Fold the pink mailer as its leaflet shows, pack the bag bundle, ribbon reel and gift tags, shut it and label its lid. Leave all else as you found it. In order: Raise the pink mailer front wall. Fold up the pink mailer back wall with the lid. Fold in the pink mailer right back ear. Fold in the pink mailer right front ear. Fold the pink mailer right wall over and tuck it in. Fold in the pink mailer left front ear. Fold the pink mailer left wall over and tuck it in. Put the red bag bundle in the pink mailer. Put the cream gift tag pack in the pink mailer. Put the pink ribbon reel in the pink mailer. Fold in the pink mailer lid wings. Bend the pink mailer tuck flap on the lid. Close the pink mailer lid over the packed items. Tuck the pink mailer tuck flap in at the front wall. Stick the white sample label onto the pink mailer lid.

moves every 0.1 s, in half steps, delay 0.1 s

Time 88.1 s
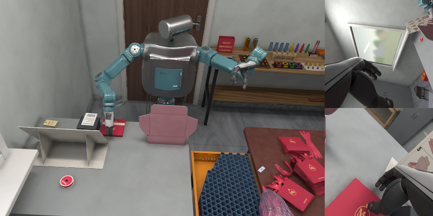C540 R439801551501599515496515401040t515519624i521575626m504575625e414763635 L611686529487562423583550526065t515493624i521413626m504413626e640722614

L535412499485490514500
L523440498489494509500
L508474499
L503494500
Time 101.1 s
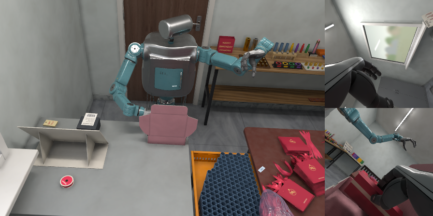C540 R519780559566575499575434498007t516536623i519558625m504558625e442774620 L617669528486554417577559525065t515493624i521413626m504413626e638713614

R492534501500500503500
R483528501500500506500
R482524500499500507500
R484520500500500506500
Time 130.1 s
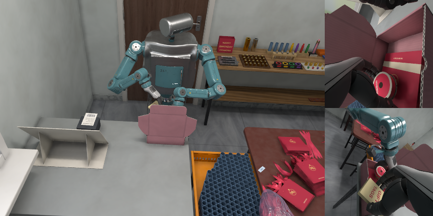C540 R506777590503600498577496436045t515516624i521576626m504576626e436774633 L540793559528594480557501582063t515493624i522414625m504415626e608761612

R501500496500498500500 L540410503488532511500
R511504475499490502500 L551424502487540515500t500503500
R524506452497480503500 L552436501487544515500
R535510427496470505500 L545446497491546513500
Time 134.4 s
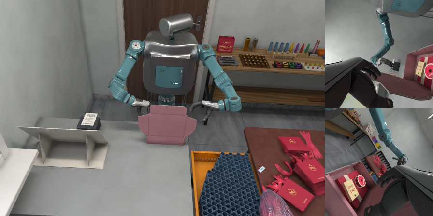C540 R496772555535591478594467511065t515506624i521586625m505587626e439763622 L565752537438572469575544451065t515493624i521413625m504413625e613737605

R443428480471474475500
R460426473466476484500
R477440459468482491500
R492460448476488495500
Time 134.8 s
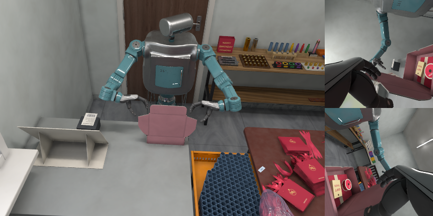C540 R484755549558576469580454538065t515506624i521586625m505587626e438754617 L565752537438572469575544451065t515493624i521413625m504413625e613737605

R504482450489494498500
R509498460497498500500
R507504477
hold
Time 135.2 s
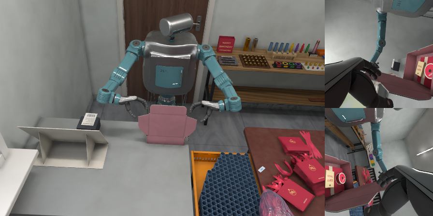C540 R485751540561572466577455545065t515506624i521586625m505587626e445740610 L565752537438572469575544451065t515493624i521413625m504413625e613737605

hold
hold
hold
hold
R513506498502500501500 L486504501501500498500
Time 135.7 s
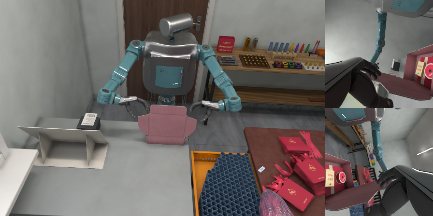C540 R485751539561572466578456545065t515506624i521586625m505587626e446738609 L565752537438572469575544451065t515493624i521413625m504413625e613737605

R527510500503500503500 L472510502504500498500
R540514500506502502500 L459516501507498498500
R543516500509508502500 L455516503508492497500
R534514503514520502500 L465514507512480495500e525536517
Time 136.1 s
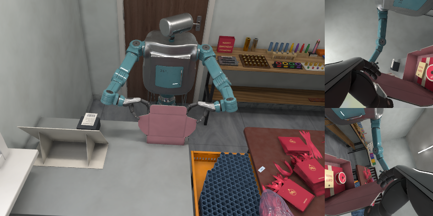C540 R490753539559574467579456543065t515506624i521586625m505587626e448741609 L560753537439573471576545453065t515493624i521413625m504413625e611739605

R522512508519534503500t500501500 L482510508518466495500e550544531
R514506512519542503500 L489508512518458497500e559544536
R514506512516544500500 L487508512517456499500
R515506510514544499500m499500500 L485508511514454502500m499500501
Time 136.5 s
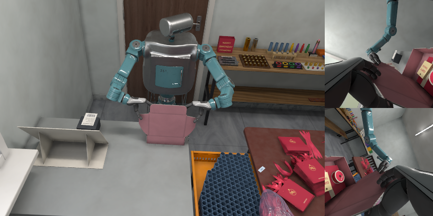C540 R495756541550579465587454520066t514506624i521586625m505587626e444753614 L555756539448579467585546475066t514494624i521413625m505413625e619747610

R516508512514546496500t502502500 L484508512511454502500t503498501m499500501
R522506511511546496500 L478506513511454502500
R528506511510546495500t503502500m499500500 L471504515513454503500t504498501m498500501
R542502510512540492500 L457502513513460506500
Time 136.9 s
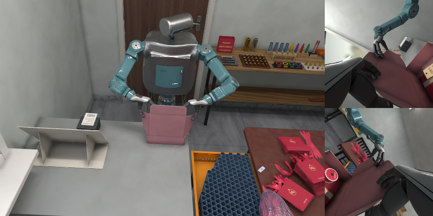C540 R498757543536583457587453483065t513506624i521586625m504586625e440763622 L552757542462583459587547513066t513495624i521413625m505414625e628751617

R552502508515530492500t505502501 L448500511512470508500t504497500m499499500
R554502502511514494500 L448500505510486506500t505496500
R541502499505500497500t506503501 L459500499505500504500t503497500i500502500m500501499
R508500499500498500500t506504500m500502500 L489500498500502500500t502494500i500505500m501503499e495494496
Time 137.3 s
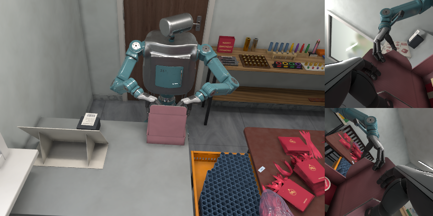C540 R508757545533585458580452465066t513505624i521586625m504586625e442767623 L542757544465585459582548531066t514495624i521413625m503415625e628751617

R475500502496498502500t505505500m500502500 L520500499497500497500t501496500i500503500m501502500
R448496502493484505500 L545496500494510498500t501499500i500498500m500497500
R434488503493472505500t502504500m501500500 L558492498494522498500t501500500
R421470511492482503500t500503500m500499500 L569486491504520498500m500497500
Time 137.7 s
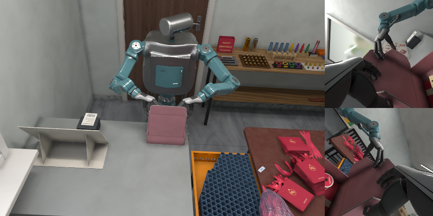C540 R503757545533584457583452471065t518507624i521586625m504588625e440766624 L546757544465584459584548527062t514493624i521416625m504416625e630750618

R421456524495502503500t498500500 L573480489514510499500
R453444533494526498500t497498500 L566478494521492500500
R497440534495540488500 L559482493527476500500
R542442531493542478500t498498500 L553486488530466499500
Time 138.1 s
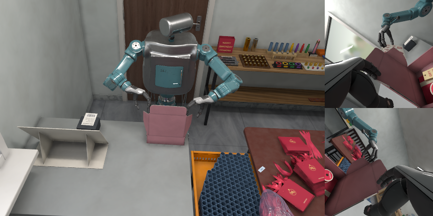C540 R489746550531581451581450470063t517508624i521586625m504587625e431763627 L562753543463588469585545528065t515493624i521413625m504413625e633747619

R574446528490540472500 L546492481528466498500
R591452524489538470500 L522510474520478499500
R594456521489538470500 L502524470511488499500
R580464514492540472500 L494520479
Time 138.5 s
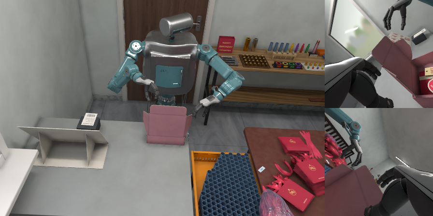C540 R502736555530573439562436455064t515507624i521586625m504587625e437769628 L569752540469592478577538550065t515493624i521413625m504413625e636742619

R563470510495544475500e598520476 L497508492
R539480504501548480500e571498474
R515490498508548485500e542478470 L500500500
R494498492512548489500e523464467
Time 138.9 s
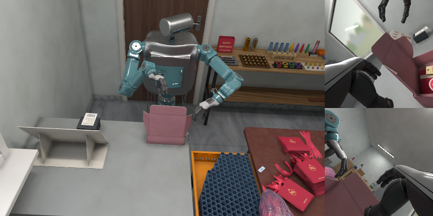C540 R516729557520567428529426439064t515507624i521586625m504587625e456773623 L569755537469593479577537553065t515493624i521413625m504413625e634743617

R482506490515548492500e513456466
R479508490514542493500e509458471
R482506490511534494500e516472479
R490504494505520497500
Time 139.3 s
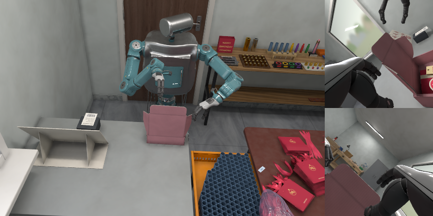C540 R512730555503572431505431428064t515507624i521586625m504587625e459765616 L569755537469593479577537552065t515493624i521413625m504413625e634743618

R497500497503506500500
hold
hold
R505504476497500500500
